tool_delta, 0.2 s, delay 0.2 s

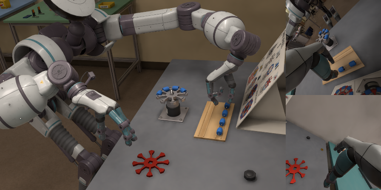R -164 613 814, 20 94 -26, 73 -32 -60, 119, tips 21 -14 152, 30 130 154, 6 130 155. L 229 732 1139, 8 96 -25, 96 -14 -24, 17, tips 21 -32 153, 23 -84 155, 9 -55 93. Camera 815, -6 50 86, 99 13 0

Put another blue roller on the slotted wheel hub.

R500500500t500500500m500500500 L503505519499501507500t500500500i499500500m500500500
